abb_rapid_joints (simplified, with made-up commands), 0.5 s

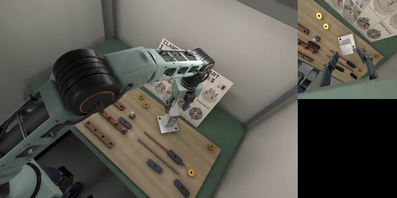R joints 23 47 8 66 -7 67 -67, 619 -202 191, 0 0 -100, 79 -61 0, 70. Torso joints 441. Base. Camera 203 -291 821, 48 27 -83, 64 -76 12
MoveAbsJ [23.5,47.2,8.3,66.0,-6.5,67.1,-67.4], v10, fine, tool0;
g_MoveTo 70.2;
Set_torso [440.7];
Set_base [0.0,0.0,0.0];

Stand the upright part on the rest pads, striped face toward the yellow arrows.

MoveAbsJ [23.1,49.0,8.1,67.5,-6.8,63.8,-66.9], v60, fine, tool0;
